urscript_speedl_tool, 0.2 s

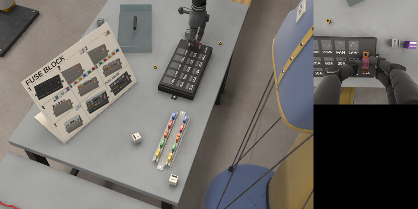R 173 1153 1184, 0 100 0, 40 0 92, 14, tips 0 -19 176, 15 17 178, -15 17 178. Base. Camera 1251, 0 81 58, 100 0 0

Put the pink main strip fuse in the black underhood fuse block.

speedl(in_tool([-0.009, 0.040, 0.013, -0.01, 0.00, -0.18]), a=5)
rq_move(255)
set_thumb([0.000, 0.000, 0.000])
set_index([0.000, 0.000, 0.000])
set_middle([0.000, 0.000, 0.000])
set_base([0.000, 0.001, 0.00])
